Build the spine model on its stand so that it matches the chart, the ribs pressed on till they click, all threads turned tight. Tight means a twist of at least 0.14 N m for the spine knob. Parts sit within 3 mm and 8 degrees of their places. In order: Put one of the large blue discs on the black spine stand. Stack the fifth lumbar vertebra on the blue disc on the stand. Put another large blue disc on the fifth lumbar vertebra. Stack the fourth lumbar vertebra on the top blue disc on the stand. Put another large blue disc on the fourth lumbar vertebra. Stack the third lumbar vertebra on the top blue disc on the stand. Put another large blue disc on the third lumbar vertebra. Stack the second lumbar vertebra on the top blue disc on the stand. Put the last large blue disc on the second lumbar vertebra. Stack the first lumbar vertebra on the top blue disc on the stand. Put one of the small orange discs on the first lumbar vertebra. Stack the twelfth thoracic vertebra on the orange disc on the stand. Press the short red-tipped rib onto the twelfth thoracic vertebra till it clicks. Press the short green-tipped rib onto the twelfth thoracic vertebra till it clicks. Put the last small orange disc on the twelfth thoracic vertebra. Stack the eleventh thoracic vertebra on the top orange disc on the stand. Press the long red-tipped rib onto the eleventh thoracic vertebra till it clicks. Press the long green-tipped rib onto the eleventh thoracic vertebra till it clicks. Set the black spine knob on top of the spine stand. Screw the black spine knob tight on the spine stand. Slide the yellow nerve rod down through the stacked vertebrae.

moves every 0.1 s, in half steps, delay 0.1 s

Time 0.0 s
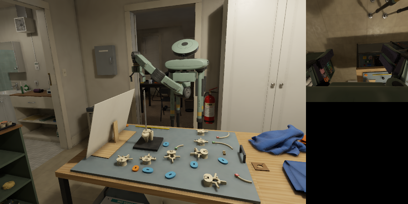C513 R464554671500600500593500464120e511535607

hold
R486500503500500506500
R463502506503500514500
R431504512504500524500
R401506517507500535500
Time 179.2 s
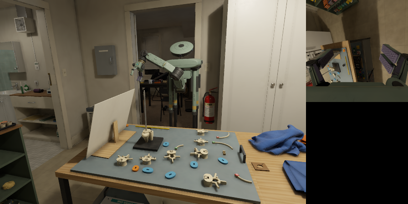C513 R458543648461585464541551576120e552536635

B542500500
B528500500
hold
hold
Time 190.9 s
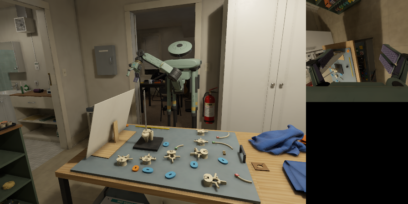C513 R452544636461585465541550576120e546536623

hold
hold
hold
hold
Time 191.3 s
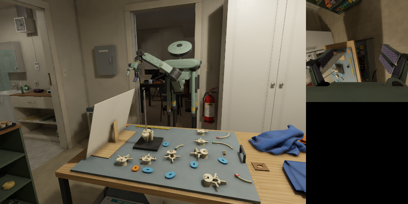C513 R452543637461585464541551576120e547536624

hold
hold
hold
hold
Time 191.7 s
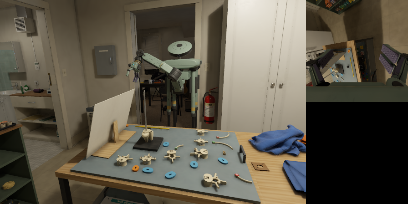C513 R452543637461585464541550576120e546536624

hold
B498500500
B490500500
B476500500
B460500500
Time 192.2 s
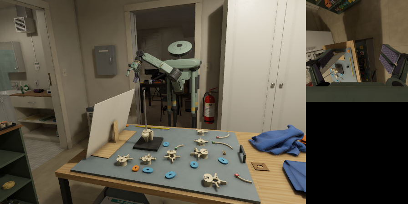C513 R454544640461585465541550576120e548536627

B449500500
B446500499
B451500499
B464499500
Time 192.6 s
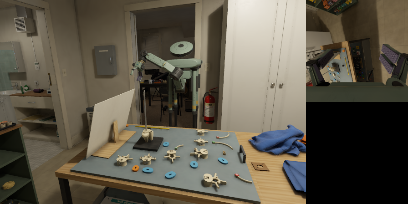C513 R461543661461585464541551576120e555536647

B480499500
hold
hold
hold
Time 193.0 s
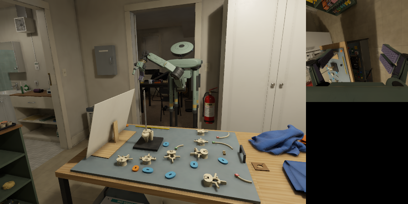C513 R462543665461585464541551576120e557536652

hold
hold
hold
hold
hold
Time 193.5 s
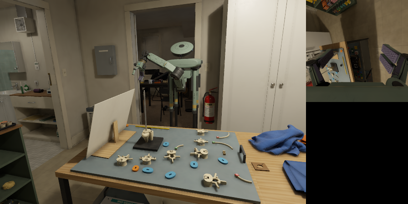C513 R462543665461585464541550576120e557536652

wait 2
B502500500
B510500500
B524500500
B540500500
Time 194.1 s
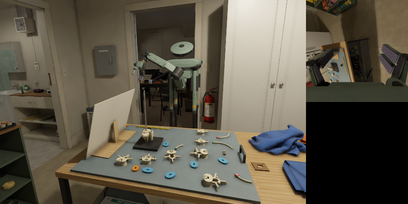C513 R462543663461585464541551576120e556536651

B551500501
B554500501
B550500500
B538500500
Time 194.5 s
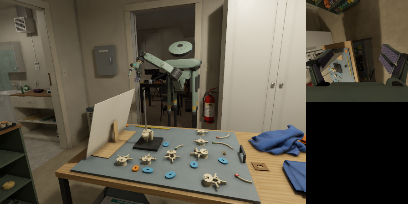C513 R454543641461585464541550576120e548536628

B521500500
hold
hold
hold
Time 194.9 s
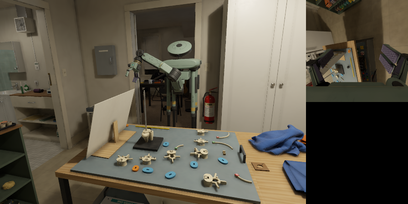C513 R452543636461585465541550576120e546536623

hold
hold
hold
hold
hold
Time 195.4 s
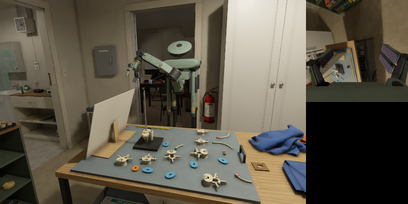C513 R452543636461585464541550576120e546536623

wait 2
B495500500
B484500500
B467501500
B453501500
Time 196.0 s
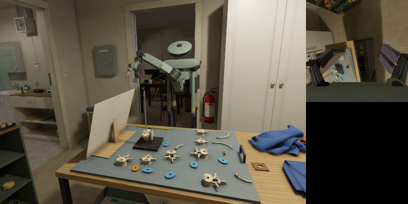C513 R454544641461585465541550576120e548536629

B447501500
B448501499
B455501499
B469500500
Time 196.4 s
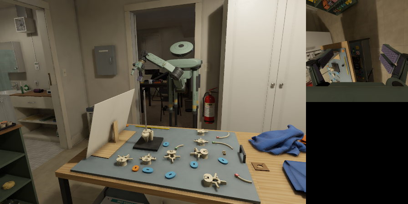C513 R462543662461585464541551576120e556536649

B486500500
hold
hold
hold
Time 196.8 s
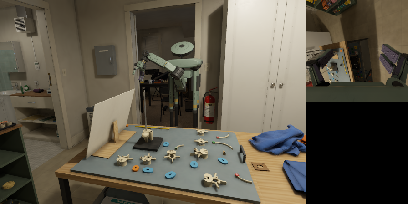C513 R463543665461585464541550576120e557536652

hold
hold
hold
hold
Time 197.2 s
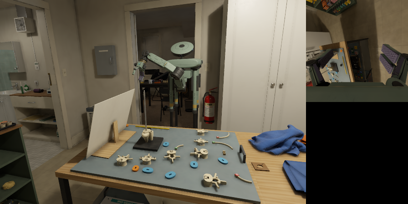C513 R463543665461585464541550576120e557536652

hold
hold
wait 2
B505500500
B516500500
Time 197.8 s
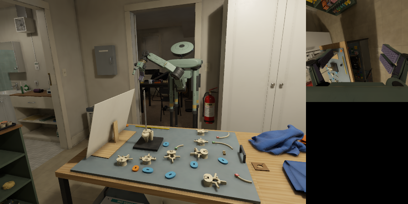C513 R463543665461585464541551576120e557536652

B532499500
B547499500
B554499500
B554500500
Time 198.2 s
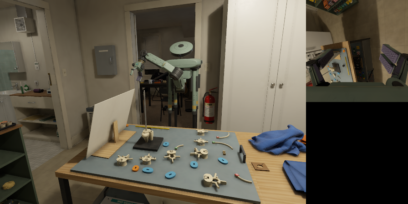C513 R457543649461585464541551576120e551536636

B545500501
B531500501
B514499500
hold
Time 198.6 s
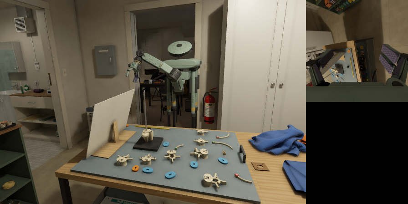C513 R452544635461585465541550576120e546536624

hold
hold
hold
hold
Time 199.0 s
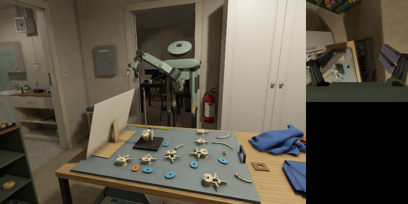C513 R452543637461585464541550576120e546536624

hold
hold
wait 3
B495500500
B483500500
